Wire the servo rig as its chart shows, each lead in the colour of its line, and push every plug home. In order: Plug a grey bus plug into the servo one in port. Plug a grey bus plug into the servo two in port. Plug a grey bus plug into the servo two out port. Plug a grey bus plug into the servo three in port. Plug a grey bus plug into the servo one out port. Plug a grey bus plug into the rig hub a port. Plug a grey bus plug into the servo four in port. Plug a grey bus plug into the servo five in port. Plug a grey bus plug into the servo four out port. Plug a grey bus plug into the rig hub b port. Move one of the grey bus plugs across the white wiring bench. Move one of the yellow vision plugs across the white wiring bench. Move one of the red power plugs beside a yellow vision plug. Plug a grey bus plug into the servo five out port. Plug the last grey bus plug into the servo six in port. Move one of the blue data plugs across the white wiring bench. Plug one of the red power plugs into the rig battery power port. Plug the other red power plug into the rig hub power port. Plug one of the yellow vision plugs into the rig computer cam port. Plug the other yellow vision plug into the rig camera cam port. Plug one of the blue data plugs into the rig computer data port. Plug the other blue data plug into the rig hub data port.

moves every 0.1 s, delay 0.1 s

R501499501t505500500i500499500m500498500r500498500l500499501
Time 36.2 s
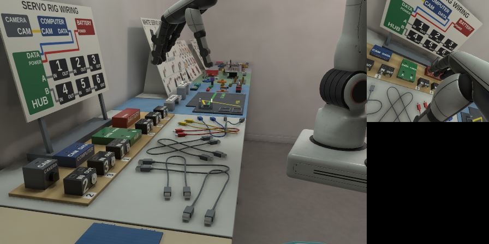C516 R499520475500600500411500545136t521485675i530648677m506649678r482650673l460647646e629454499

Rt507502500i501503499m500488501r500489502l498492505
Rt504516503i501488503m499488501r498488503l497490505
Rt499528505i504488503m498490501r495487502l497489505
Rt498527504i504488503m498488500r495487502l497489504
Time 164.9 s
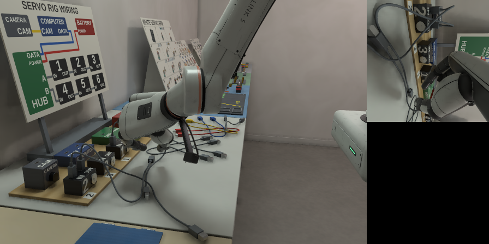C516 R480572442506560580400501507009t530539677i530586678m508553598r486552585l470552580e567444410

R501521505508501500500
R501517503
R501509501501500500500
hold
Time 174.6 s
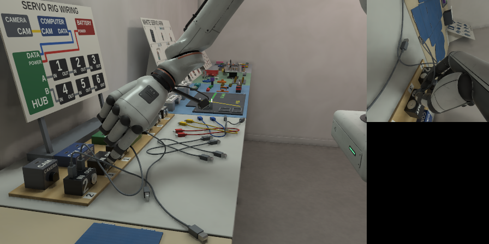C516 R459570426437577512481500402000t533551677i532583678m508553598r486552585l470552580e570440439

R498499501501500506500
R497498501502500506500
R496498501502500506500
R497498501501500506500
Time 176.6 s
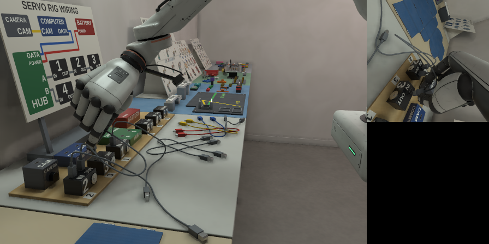C516 R448563428450586510481500402000t526553676i532583678m508553598r486552585l470552580e565444440

hold
R502500501496503501500
R503500501492507501500
R503501502491508501500
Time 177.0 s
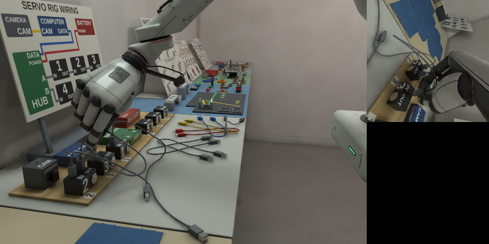C516 R448563428449586509477496403000t526552677i532583678m508553598r486552585l470552580e565444440

R502501502492508502500
R503502501492508502500
R503501501492508501500
R502500502495504501500
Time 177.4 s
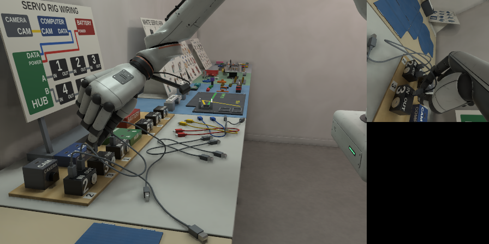C516 R449564428449586503464482408000t526552677i532583678m508553598r486552585l470552580e566444442

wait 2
R501499500500500500500
hold
R501498499
R502498499500500501500
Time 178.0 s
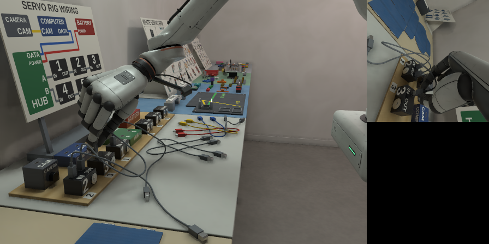C516 R449564428449586502463481409000t526552677i532583678m508553598r486552585l470552580e566444442

hold
R501500500
R501501500
R501503500
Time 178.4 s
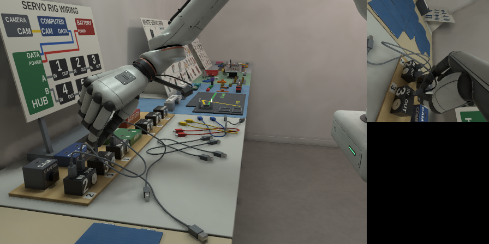C516 R449564428448585503464480409000t526552677i532583678m508553598r486552585l470552580e566444442

R501503501
R501503501
R501502500
hold
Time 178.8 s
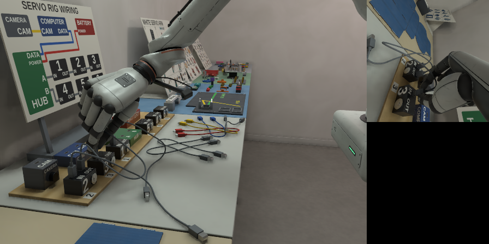C516 R449565428448585503464480409000t525552677i532583678m508553598r486552585l470552580e565444442

hold
R501502500
R501504500
R501506500
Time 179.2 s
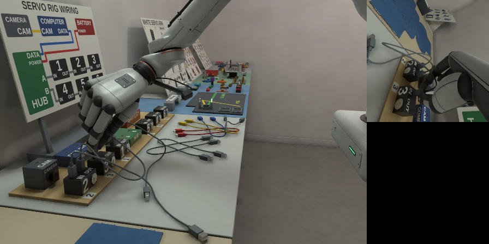C516 R449566428448585503464480409000t525553677i532583678m508553598r486552585l470552580e565445442

R501506500
R502506500
R502507500
R501509500
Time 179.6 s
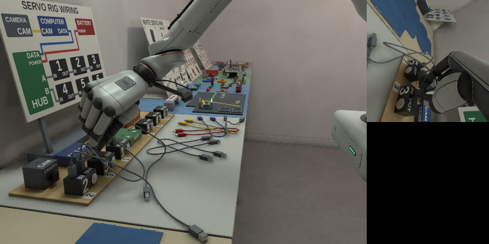C516 R449567428447585502464480409000t525553676i532583678m508553598r486552585l470552580e564445443

R501510500
hold
hold
hold
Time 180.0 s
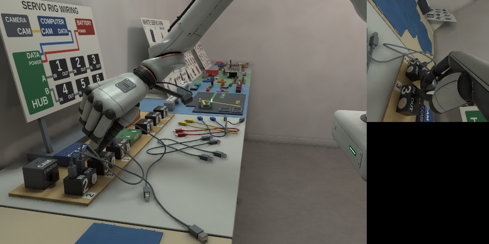C516 R449568428447585502464480409000t524553676i532583678m508553598r486552585l470552580e564446443

hold
hold
R502502500
R502498500
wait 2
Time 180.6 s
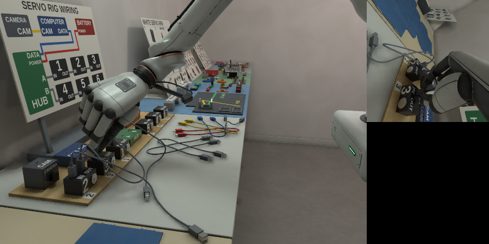C516 R449568428448585503463480409000t525553676i532583678m508553598r486552585l470552580e564446443

Rt507492500i500503500
Rt510489500i500504500
Rt510490499i500505500
Rt508491499
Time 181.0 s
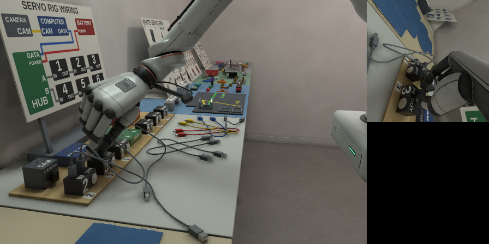C516 R449568428448585503464480409003t532545676i532587678m508553598r486552585l470552580e564446443

Rt505493501i500499500
Rt502497502
Rt499505502i500497500
R501501501t498505501
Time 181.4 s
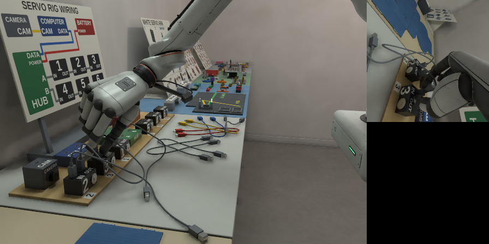C516 R449567428448585503464481409004t534544677i532586678m508553598r486552585l470552580e564445442

Rt497504500
Rt498502500
Rt499502501
Rt500502501
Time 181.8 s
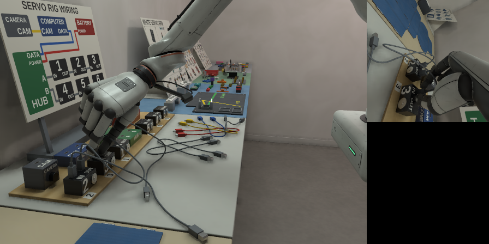C516 R449568428448585503464481409000t531549677i532585678m508553598r486552585l470552580e564446443

R501497500t502502501
R502485500
R504470499t502501500
R507457498499501501500
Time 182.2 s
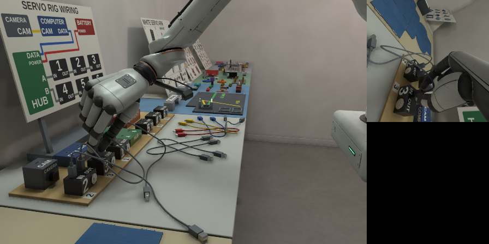C516 R450561428448585503464480409000t533550678i532585678m508553598r486552585l470552580e567442442

R510454496498501501500t496501500i499500500
R514461492496502502500t493501500
R520471486493504504500t493501500i498501500
R527479479491507507500t496501499
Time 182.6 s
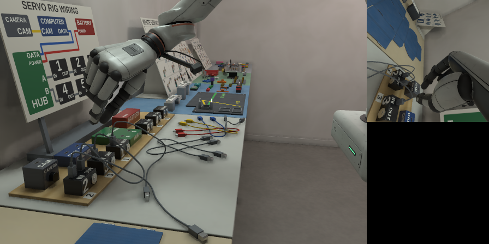C516 R456545424444583499461473412000t527551678i531585678m508553598r486552585l470552580e579432439

R532481473490509509500
R534485470491510509500
R535490468493510509500t499500500
R536500466496510507500
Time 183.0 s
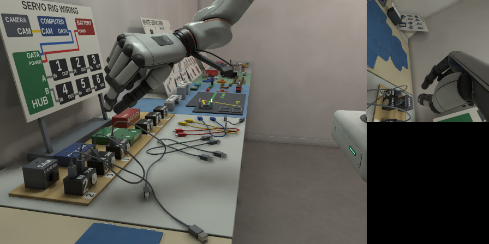C516 R470537412433575498453456423000t525552677i530586678m508553598r486552585l470552580e593424433

R534509466499509505500
R530512469501507504500
R524511474502505503500
R515510475503504502500
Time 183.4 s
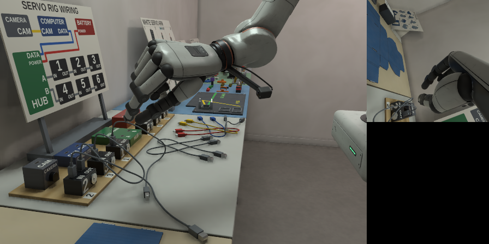C516 R482541399429570506448453429000t524552677i530586678m508553598r486552585l470552580e599422426

R507510473504504502500
R506510468506504502500
R510511463508504502500
R519512459510504502500
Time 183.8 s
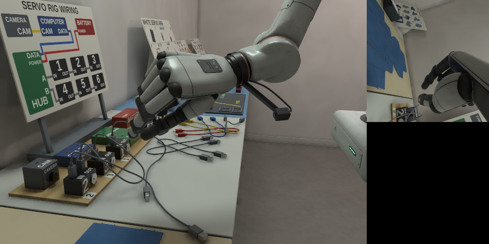C516 R485545386428567517444458429000t524552677i530586678m508553598r486552585l470552580e597423418

R527513458512504502500
R534513461514504500500
R537513467514503499500
R538514478513503498500
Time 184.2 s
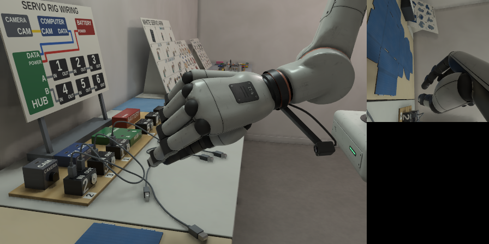C516 R499551370428561534440472425000t524552677i530586678m508553598r486552585l470552580e599425405

R536516487512503496500
R527517494511504496500
R516519498510506496500
R506523499509508495500
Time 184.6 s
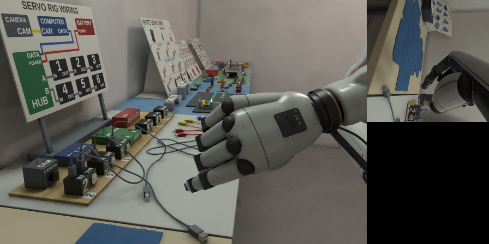C516 R512559367434556549434487426000t524552677i530586678m508553598r486552585l470552580e601428395

R500525498509509495500
R499520498507508497500
R500514499505506498500
R500506500
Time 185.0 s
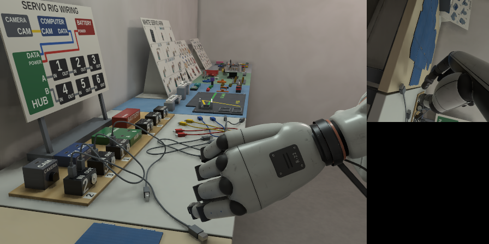C516 R512568367443553563426499433000t524552677i530586678m508553598r486552585l470552580e596435385

R500501501500501499500
R500499501
hold
hold
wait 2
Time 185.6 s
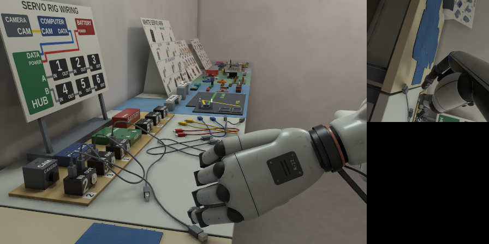C516 R512568367444553564425500434000t524552677i530586678m508553598r486552585l470552580e596435385

R500499501
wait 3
Rt503493501
Rt504494500
Rt504495500
hold
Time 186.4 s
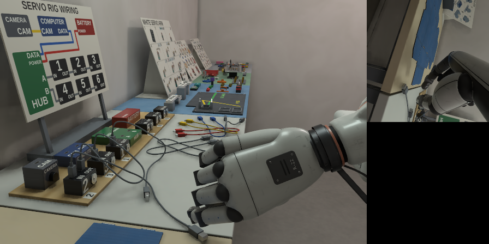C516 R512568366444553563425500434002t528546677i530586678m508553598r486552585l470552580e596435385

hold
Rt501500500
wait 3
R498507503
R495515506
R494521508501501500500
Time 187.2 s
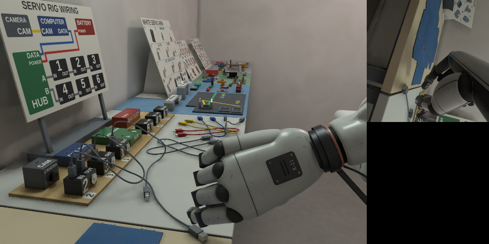C516 R511570367444553564425500434003t529546677i530586678m508553598r486552585l470552580e593437383

R495522507
R497518505
R499512502
R501506501
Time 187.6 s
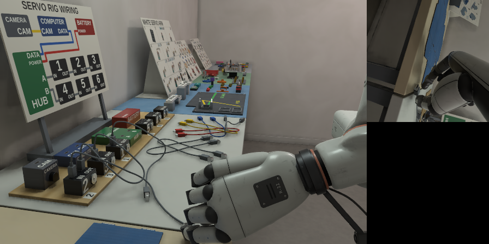C516 R509578369445553565424501435003t529546677i530586678m508553598r486552585l470552580e589442379

hold
R501500501499500500500
hold
hold
